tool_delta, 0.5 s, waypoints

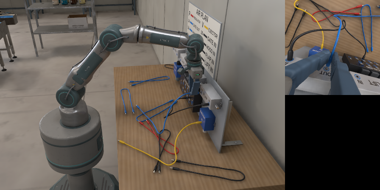R 240 631 1114, 4 100 1, -12 0 99, 9. Base. Camera 1663, -1 50 87, 100 1 0

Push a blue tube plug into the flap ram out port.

R498500501500500500497 B500500500
